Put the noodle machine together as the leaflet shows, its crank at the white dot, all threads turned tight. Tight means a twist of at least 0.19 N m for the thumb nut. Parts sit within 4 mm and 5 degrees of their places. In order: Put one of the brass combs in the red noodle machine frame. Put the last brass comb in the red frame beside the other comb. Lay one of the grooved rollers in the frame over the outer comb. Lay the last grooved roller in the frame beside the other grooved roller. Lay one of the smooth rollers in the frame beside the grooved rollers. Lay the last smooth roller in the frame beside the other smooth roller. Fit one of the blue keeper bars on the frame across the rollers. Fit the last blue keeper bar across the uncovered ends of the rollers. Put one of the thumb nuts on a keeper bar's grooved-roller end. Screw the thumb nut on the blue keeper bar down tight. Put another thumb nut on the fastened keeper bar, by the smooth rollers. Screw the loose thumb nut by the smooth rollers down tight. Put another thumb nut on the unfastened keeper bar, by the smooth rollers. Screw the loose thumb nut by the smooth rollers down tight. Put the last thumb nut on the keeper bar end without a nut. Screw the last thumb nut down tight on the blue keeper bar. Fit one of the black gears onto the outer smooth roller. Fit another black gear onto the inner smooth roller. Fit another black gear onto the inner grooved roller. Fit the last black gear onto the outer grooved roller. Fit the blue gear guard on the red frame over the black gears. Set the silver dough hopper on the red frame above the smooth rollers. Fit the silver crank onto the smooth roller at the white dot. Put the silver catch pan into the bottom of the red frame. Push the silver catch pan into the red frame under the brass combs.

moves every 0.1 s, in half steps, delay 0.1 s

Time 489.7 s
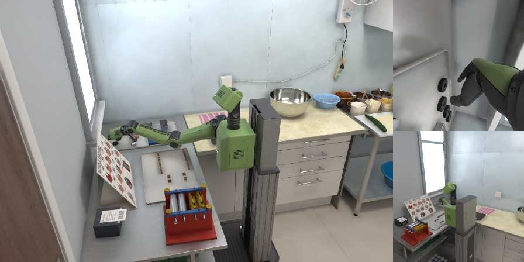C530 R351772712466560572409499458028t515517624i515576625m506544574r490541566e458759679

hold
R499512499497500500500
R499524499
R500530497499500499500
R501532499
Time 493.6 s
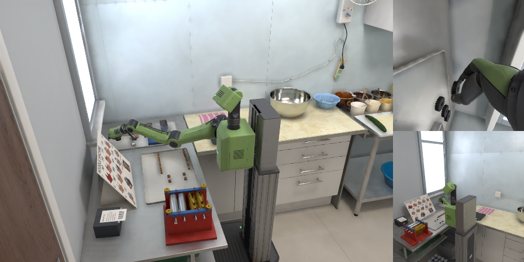C530 R351768711466560572409499458018t515523624i515568625m506545563r490543556e457757679

R500500500500500500500t501518495i503482494
R500500500t501519495i503481494
R503498500
R510482499500502500500
R520464498500502497500
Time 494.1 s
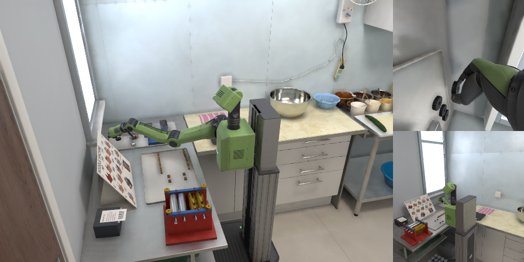C530 R351767711467561572409499459018t515523624i515567625m506545563r490543556e457757679

R534440496502504496500
R546422490
R556412484501504499500
R560410477503502500500
R559416475503502503500
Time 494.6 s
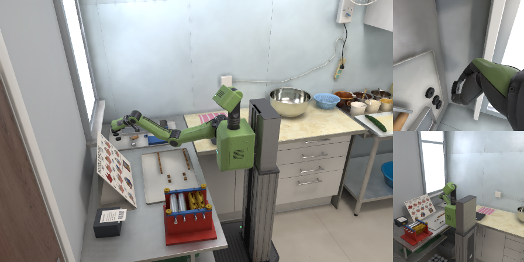C530 R362749708470560574408501461018t515523624i515567625m506545563r490543556e458757682

R556426478501502504500
R543444484
R531462490501500501500
R517480495
hold
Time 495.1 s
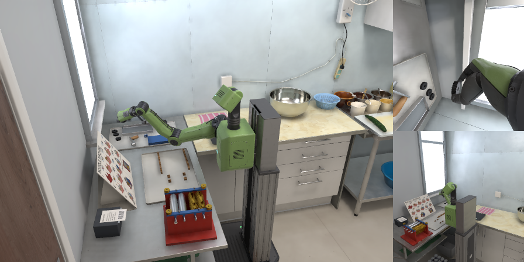C530 R374733703468558575408499461018t515523624i515567625m506545563r490543556e458757683

hold
hold
hold
B495500504
R500498500 B486500512
B475500521
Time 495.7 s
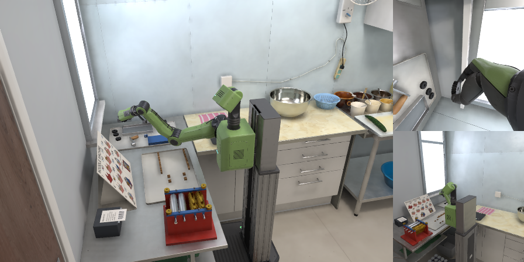C530 R374734702468558575408500461018t515523624i515567625m506545563r490543556e460756682

B465499528
R504496499 B456499536
R503498497 B449498541
Rt501517496i502485496 B443497547
Rt501510498i501491498r500501500 B438497550
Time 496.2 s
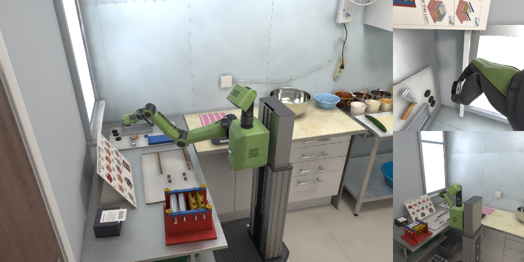C530 R386733684459558570414499450018t515523624i515567625m506545563r490543556e475756674

R501498499t501508498i501492498 B434497551
B432497553
B432496555
B434497553
B437497549
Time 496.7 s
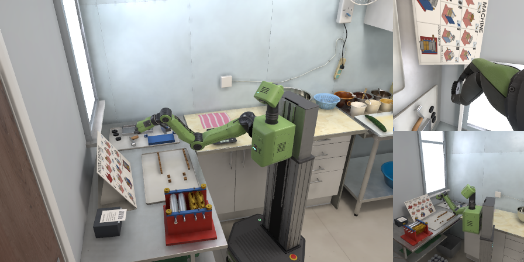C530 R410733658445558560426499433019t515523624i515568625m506545563r490544556e499756666

B441497546
B447498542
B455498535
R497502500 B464499529
B473499521
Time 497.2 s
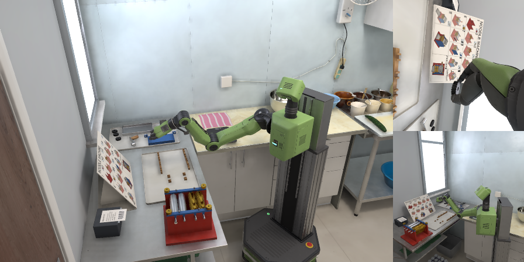C530 R433733642436558551437499422019t515523624i515568625m506545563r490544556e518756664

R497502500 B483499512
R497502500 B493499506
R497502500
hold
hold
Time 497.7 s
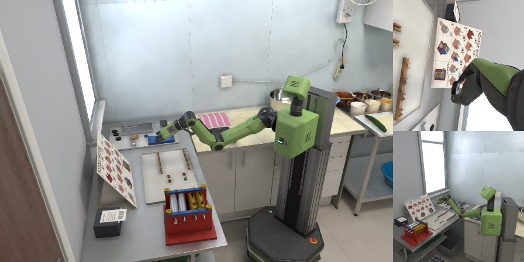C530 R438733640435558549440499420019t515523624i515568625m506545563r490544556e521756664

hold
R502504479490500504500 B500500500
R500512456478498509500
R502520432467496514500
R509526415457494516500
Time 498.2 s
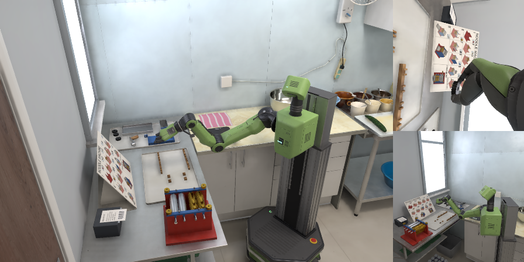C530 R437735633432560542441488421019t515523624i515568625m506545563r490544556e523761662

R513530406447492514500t500511498i501490498
R518532402442490514500t500513497i502488497
R523532399440488509500t500515497i502486497
R527532400436486505500t501517496i502484495
R533532403433484502500t502519496i502482495
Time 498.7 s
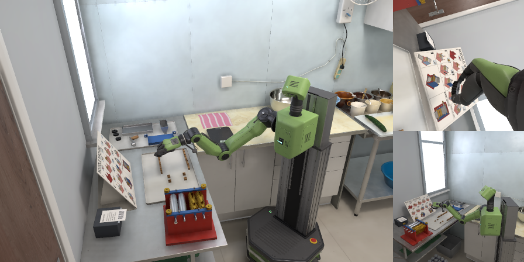C530 R441743606423564503450444434018t514523624i516568625m506545563r490544556e533773657

R540536405434482499500t502520495i502481494
R546534408435480495500
R548534408434480491500
R551532411435478486500
R553530413440478485500
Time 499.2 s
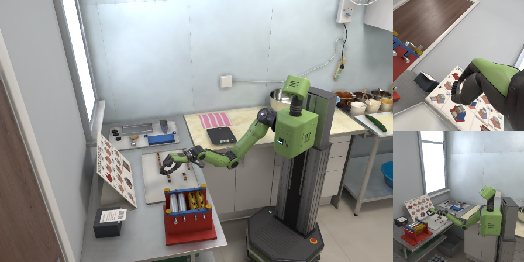C530 R453752579430554453455416471018t514523624i515567625m506545563r490544556e546784651

R547524412451480488500t501514497i502488497
R537518416466484490500t501508499i502493499
R524508431483490494500
R513502450494494497500i501492498
R507498475
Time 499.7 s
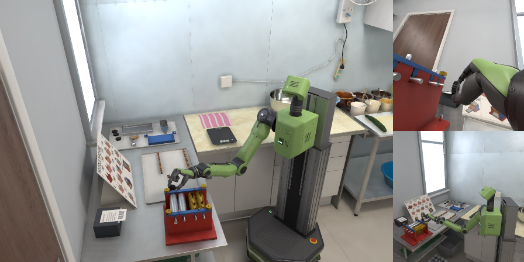C530 R463756558443540428449414493019t514523624i516568626m506545563r490544556e553784639

R503500492
hold
hold
R500498494499500499500
R499498490497498497500
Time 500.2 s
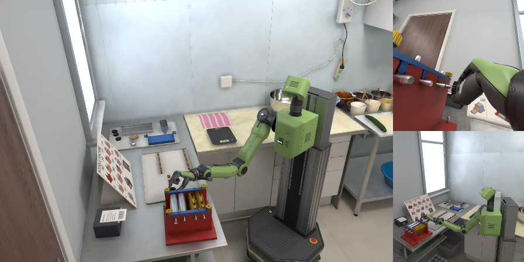C530 R463756556444540428449414493019t514522624i515568625m506545563r490544556e553784638

R499498487
R500498489t501511498
R502498487501498499500t502513497i502490497
R502500487t501511498i501492498
Rt501509498
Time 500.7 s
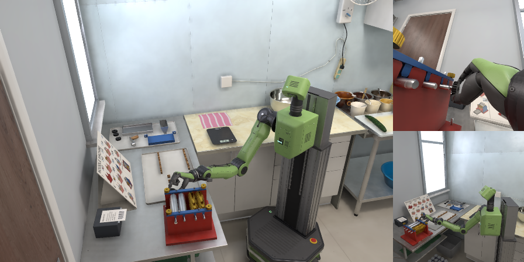C530 R463756552445540427448415492019t514523624i515568625m506545563r490544556e553782635

hold
hold
R502498493
R502498487
R502500485
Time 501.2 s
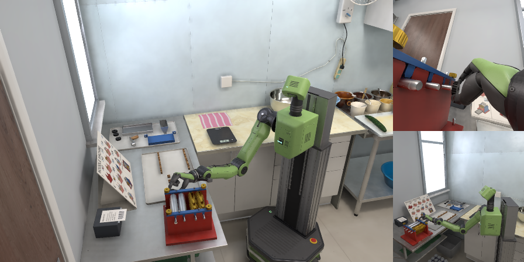C530 R463756551446541427447415492019t514523624i515568625m506545563r490544556e553782634

R503500486500498500500
hold
R500500497
hold
hold
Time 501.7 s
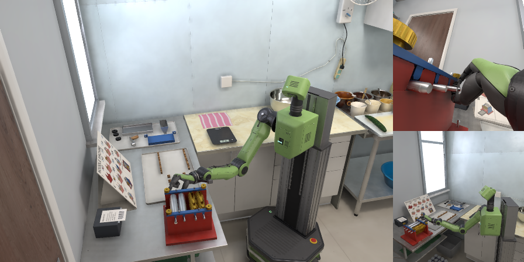C530 R464756548446541426448415492019t514523624i515568625m506545563r490544556e553781633

Rt501507499i501494499
Rt500502500i500498500
Rt500499500i500501500
Rt500498500i500502500
Rt500497500i500503500
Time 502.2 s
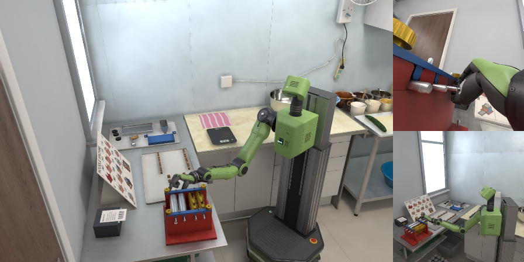C530 R464756548446541426448415492022t514521624i515569625m506545563r490544556e553781633

Rt500497500i500503500
Ri500503500
Rt500499500i500503500
R501500501
R500500511500500500500t500501500
R498500521500502500500i500502500m500500501r500499501
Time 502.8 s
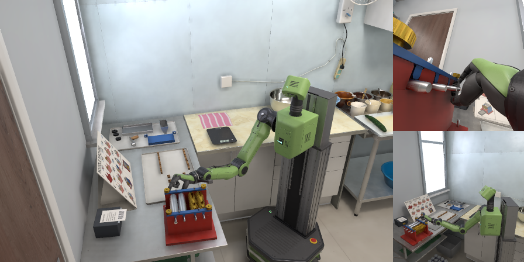C530 R464756549446541426447415492026t514518624i515573625m506545563r490544556e553781634

R496500525m500499505r500498505
R496500523500502500500t501500500m500499506r500497506
R498500513m500500506r500498507
Rm500500506r500499505
Rm500500505r500500504
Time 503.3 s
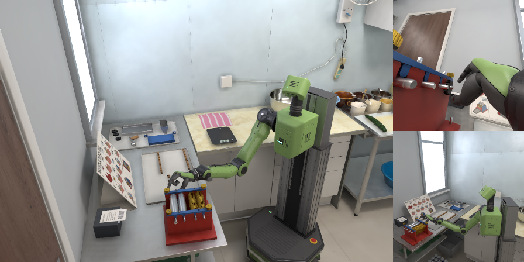C530 R463756554445541427447415493025t515519624i515574625m506544569r490540563e553783637

hold
R497496503501500501500t500498500i500502500m500500502
R489488518513504505500
R480478535525508509500t500499500
R470466556539512513500
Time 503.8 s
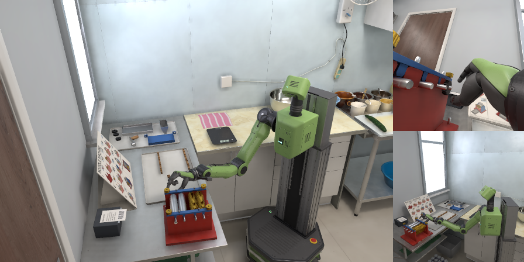C530 R461755557442544431449415488028t515517624i515576625m506544574r490541566e551783638

R462456574552516515500
R463450586558518515500
R467450594562518513500
R473452597562516511500
R477452598559516508500
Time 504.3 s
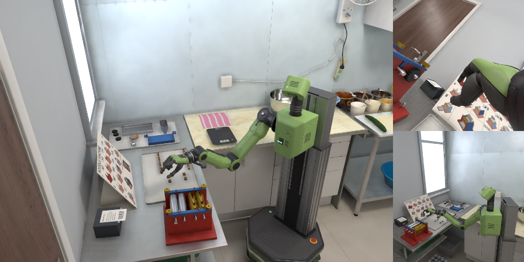C530 R452743580428561468456423454028t515517624i515576625m506544574r490541566e539776646

R482454601556514505500
R487454603557514502500
R491456604557514499500
R496456605552512498500
R502458605550512495500
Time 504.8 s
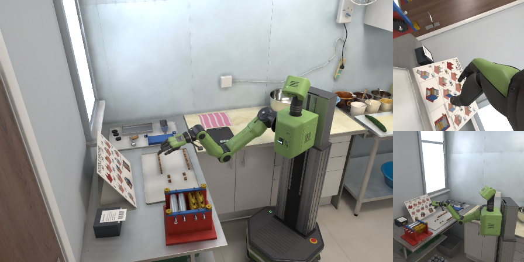C530 R448731608424564512450454426028t515517624i515576625m506544574r490541566e528765654

R505458605550510492500
R506462601546510490500
R509464595539508489500
R510472575530506491500
R509482554520504492500
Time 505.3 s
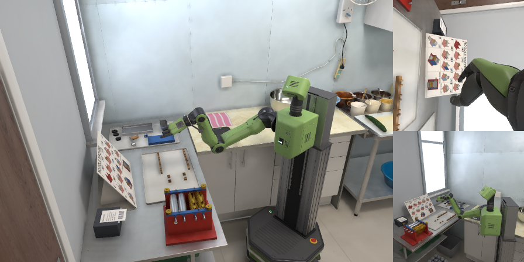C530 R450721636431558543441491419028t515517624i515576625m506544574r490541566e520754662

R505490528511504495500
R501496510
R500500503
hold
R500500500500500500500
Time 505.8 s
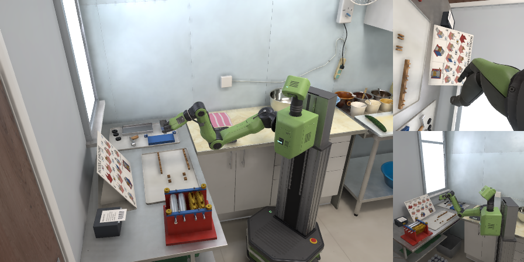C530 R451719641434557548440498420028t515517624i515576625m506544574r490541566e519752663

hold
B500500496
B500500483
B500500466
R500500506 B500500450
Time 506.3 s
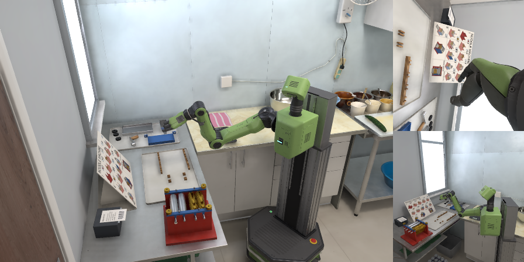C530 R451719650436557552436498423028t515517624i515576625m506544574r490541566e520752669

B500500440
B500500435
R501498499500500500500 B500500436
B500500442
B500500454
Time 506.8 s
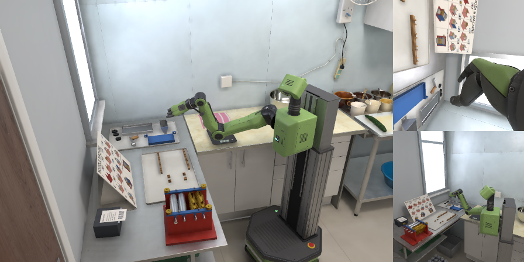C530 R455719694450557565420498440028t515517624i515576625m506544574r490541566e527752695

B500500470
R500500497 B500500487
R499500496 B505500496
R499500496500500500500 B515500497
B526500493
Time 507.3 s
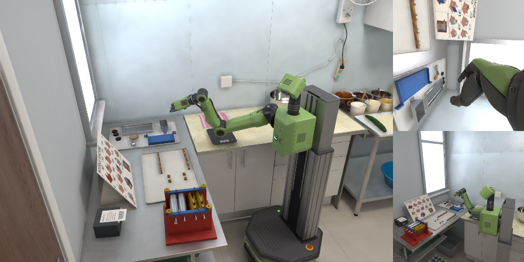C530 R457718704454557568417498445028t515517624i515576625m506544574r490541566e527752701

B537500489
B546499485
B553499482
B559499481
B564499480
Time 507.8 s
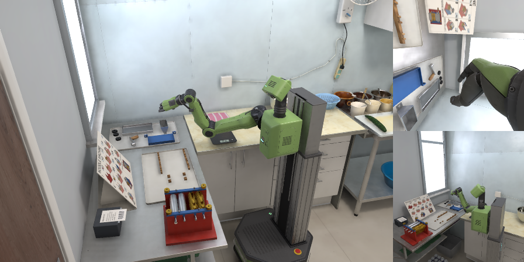C530 R435719705458557570414498449028t515517624i515576625m506544574r490541566e506752699

R499502501 B567499478
B567499478
B566499478
B563499478
B559499480
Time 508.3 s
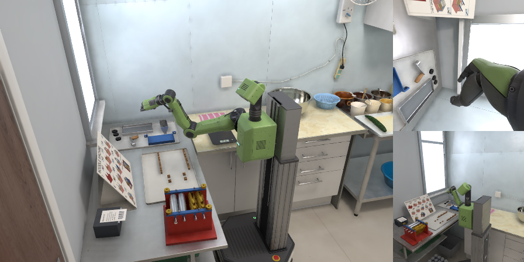C530 R406719711464557574410498457028t515517624i515576625m506544574r490541566e477752698

B552499482
R501498499 B545499485
B536499489
B526499493
B514500497
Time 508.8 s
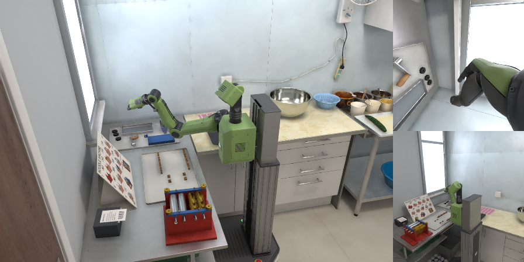C530 R388719715468557575408498462028t515517624i515576625m506544574r490541566e458752699

hold
hold
hold
hold
hold
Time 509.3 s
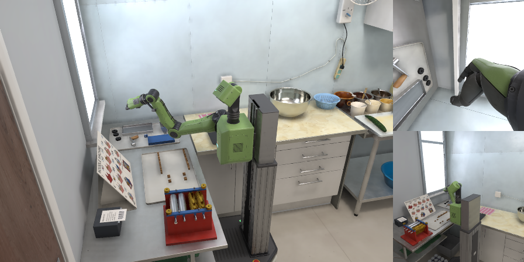C530 R387719715468557575408498462028t515517624i515576625m506544574r490541566e457752699

hold
hold
R487514504499500499500
R467530509499500496500
R450548514
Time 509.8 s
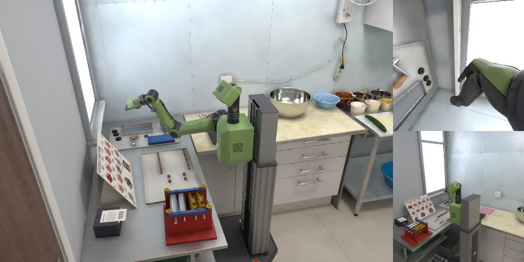C530 R384722716469558575408499462028t515517624i515576625m506544574r490541566e457753699

R440560518499498496500
R433570519499498496500
R429576520499498496500
R430582519499498499500
R434584518499498501500
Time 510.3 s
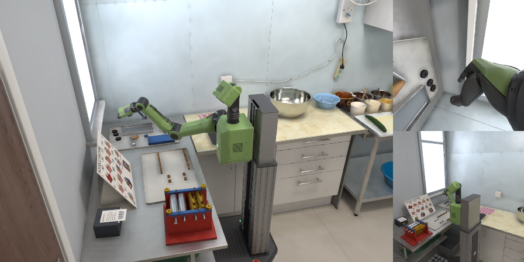C530 R367741722470561574408502461028t515517624i515576625m506544574r490541566e458755697

R439588516499496501500
R443590515500496503500
R453590511498496504500
R466584507
R480568502
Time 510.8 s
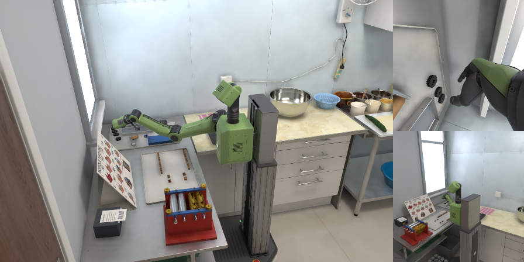C530 R353765726468561572409500459028t515517624i515576625m506544574r490541566e458757695

R492548500500498503500
R497526497
hold
hold
hold
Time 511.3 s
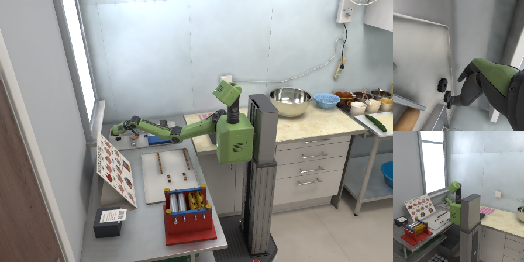C530 R352772726466561572409499458028t515517624i515576625m506544574r490541566e459760695

hold
hold
R499498499
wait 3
R501514499499500499500
R501530499
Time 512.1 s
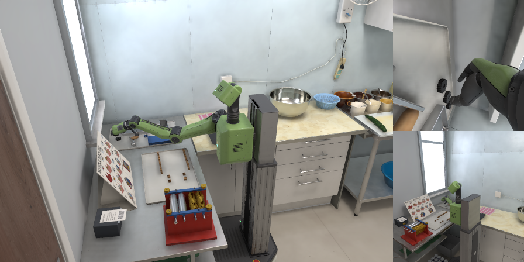C530 R352772726466561571409499458028t515517624i515576625m506544574r490541566e459759695

R500536500
R500532500
R501528499500500497500
R501524499
R500514500500500500500
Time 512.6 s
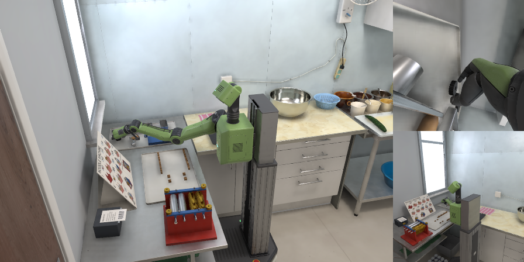C530 R352781726467562571410501457028t515517624i515576625m506544574r490541566e460762694

hold
hold
Rt500505500i500496500
hold
Rt500505500i500496500
Rt500504500i500496500
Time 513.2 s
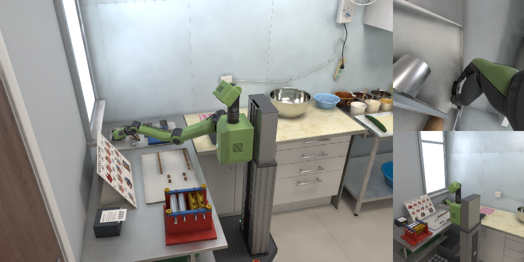C530 R352782726467562571410500457022t515521624i515573625m506544574r490541566e460762694

Rt500504500i500496500
Rt500504500i500496500
Rt500501500i501500500
Rt501508498i501493498m500500499r500500499
Rt502516496i502485496m500500497r500500497
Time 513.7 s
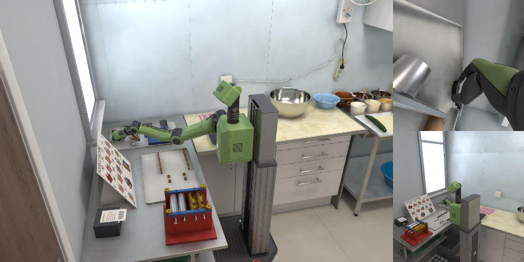C530 R352781726467562571410500457019t515524625i515571625m506544574r490541566e460762694

Rt502520494i502481495
Rt502519495m500500497r500500497
Rm500500497r500500497
Ri503481495m500500497
Rm500500497r500500497
Rm500500497
R500498500m500500497r500501497
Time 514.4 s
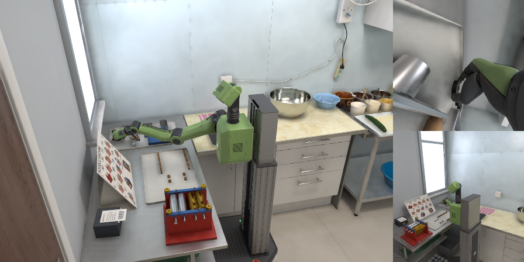C530 R352781726467562571410500457017t515525624i516569625m507544567r490541559e460762694

R500486500
R500472500m500500497r500501498
R500464500501500501500
R501460499t502519495m500501498r500501499
R500450500
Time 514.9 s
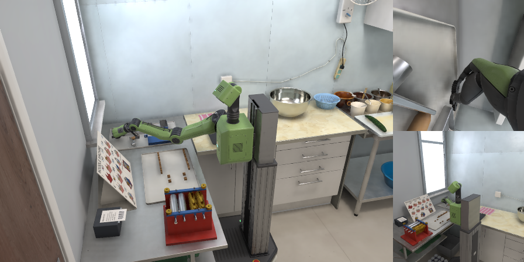C530 R352775726467561571409500458017t515525624i516569625m507544563r490542557e459760695

R499438501
R499430501501502501500
R500430500
R500444500
R499460499
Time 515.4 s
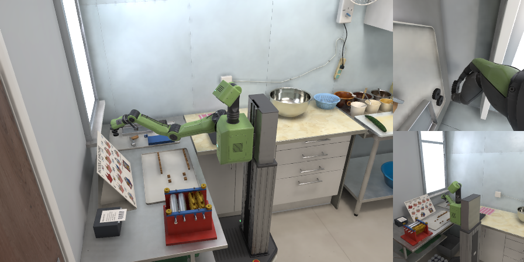C530 R352758726467561572409500458017t515525624i516569625m507545563r490543556e456753695

R499480499500500500500
hold
hold
hold
B495500501
B486500502
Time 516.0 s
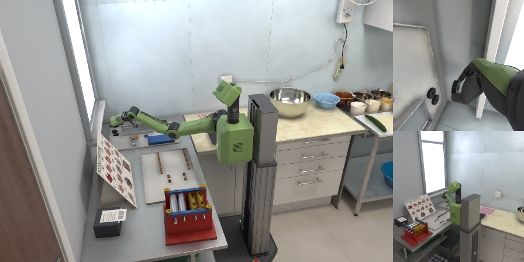C530 R352756726467561572409500458017t515525624i516569625m507545563r490543556e456752695

B475500503
B466500503
B458500504
B450500506
B443500507
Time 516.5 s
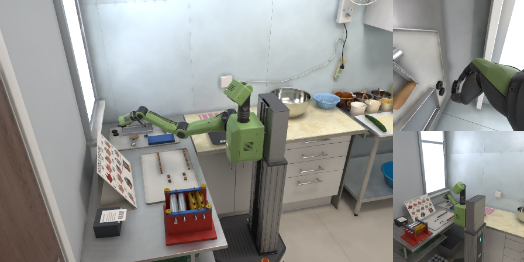C530 R370756727466561572410500457017t515525624i516569625m507545563r490543556e474752697

R504496499 B438499507
B434499507
B432500505
B432500504
B432500506
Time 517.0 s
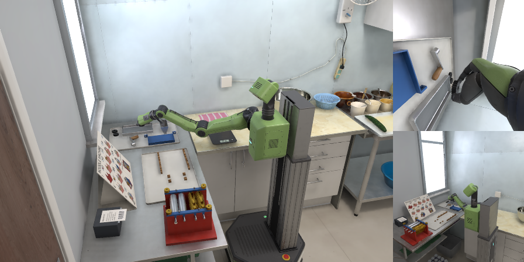C530 R403755729464561571411500455017t515525624i516569625m507545563r490543556e508752701

B435499507
B439499507
B444500505
B451500503
B459500503
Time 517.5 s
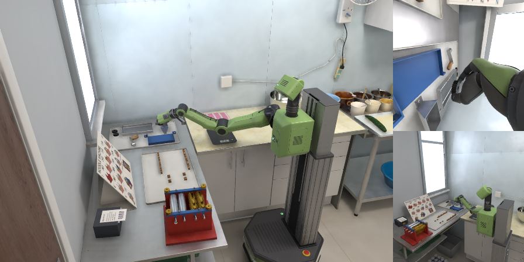C530 R433755731462561570412499453017t515525624i516569625m507545563r490543556e538752706

B468500503
R496502498500500500500t503519495 B477500502
B487500502
B496500503
B500500512
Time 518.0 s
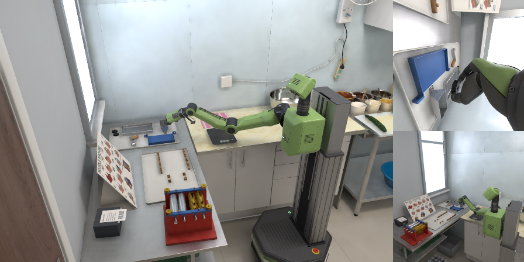C530 R442755732462561569412499452017t516525624i516569625m507545563r490543556e548752707

R499502499 B501500527
R502498496 B501500542
R500498494 B500500554
B500500564
R500500497 B500500570
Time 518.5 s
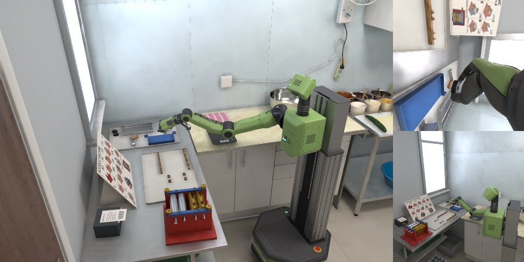C530 R431755696451561562421499438017t516525624i516569625m507545563r490543556e539752689

R501498499 B500500572
B500500571
B500500568
B500500560
B500500549
